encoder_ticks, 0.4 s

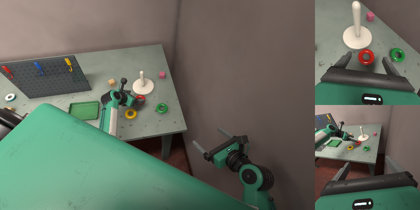R joints -15 7 -17 123 41 -56 136, 436 -27 247, 51 72 -46, 82 -57 1, 110. L joints 3 -3 32 87 32 -56 126, 577 406 75, 72 -14 -68, -18 -98 0, 96. Torso joints 888. Camera 116 32 866, 49 25 -83, 45 -89 0
1876,2124,1857,3446,2512,1408,3600,110,2087,2018,2409,3036,2415,1412,3482,96,888

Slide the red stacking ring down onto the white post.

1876,2124,1857,3446,2512,1408,3600,110,2120,2026,2408,2932,2425,1473,3448,96,888
